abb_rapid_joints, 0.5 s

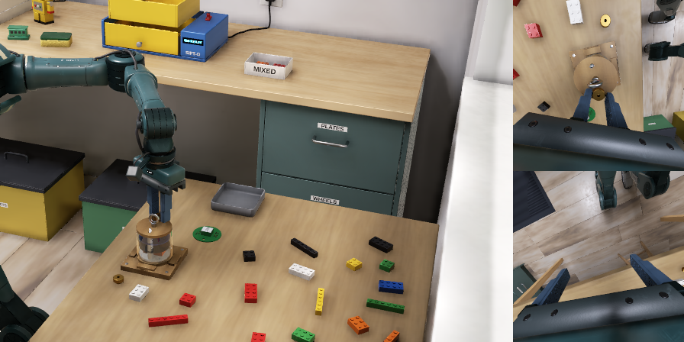R joints 97 64 -83 129 -79 98 -115, 341 -239 165, 0 0 -100, 0 100 0, 110. L joints 93 36 -92 84 -88 90 -58, 528 187 106, 0 1 -100, -96 28 0, 25. Torso joints 279. Base. Camera 1274 -1007 946, -36 81 -46, 90 43 5
T_ROB_R: MoveAbsJ [97.3,64.4,-83.0,128.9,-79.0,98.5,-114.6], vmax, fine, tool0;
T_ROB_R: g_MoveTo 110.0;
T_ROB_L: MoveAbsJ [92.6,36.1,-92.1,84.2,-88.3,89.7,-58.1], vmax, fine, tool0;
T_ROB_L: g_MoveTo 25.4;
Set_torso [278.6];
Set_base [0.0,0.0,0.0];

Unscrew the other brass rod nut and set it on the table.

T_ROB_R: MoveAbsJ [97.1,64.5,-83.1,129.0,-79.2,98.3,-114.6], vmax, fine, tool0;
T_ROB_L: MoveAbsJ [92.8,35.7,-92.8,83.7,-87.9,89.5,-65.0], vmax, fine, tool0;
T_ROB_L: g_MoveTo 1.1;
Set_torso [280.1];
Set_base [-0.1,0.1,0.0];
